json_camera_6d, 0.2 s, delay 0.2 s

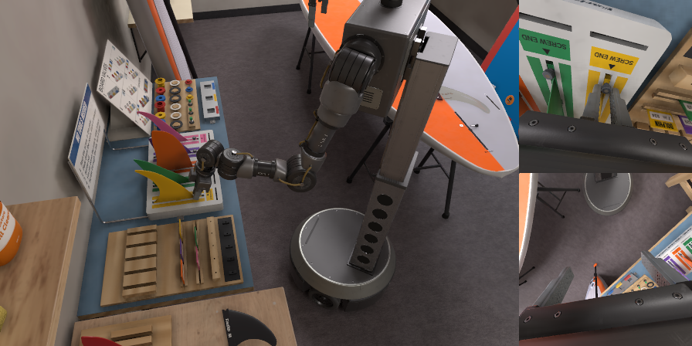R 206 -553 1336, 1 69 73, -46 65 -60, 110. L -232 77 1387, -34 69 65, 17 72 -67, 16. Base. Camera 1105, -1 -68 -73
{"right": {"position": [0.206, -0.553, 1.336], "rotation": [0.887, 0.327, -0.325, -0.461, 0.651, -0.603], "gripper": 0.110}, "left": {"position": [-0.232, 0.077, 1.387], "rotation": [0.926, 0.116, 0.360, 0.172, 0.719, -0.674], "gripper": 0.016}, "base": [0.000, 0.000, 0.000]}

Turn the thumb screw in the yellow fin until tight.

{"right": {"position": [0.208, -0.553, 1.335], "rotation": [0.887, 0.328, -0.324, -0.461, 0.650, -0.604], "gripper": 0.110}, "left": {"position": [-0.223, 0.072, 1.392], "rotation": [0.926, 0.115, 0.360, 0.173, 0.718, -0.675], "gripper": 0.015}, "base": [0.000, 0.000, 0.000]}
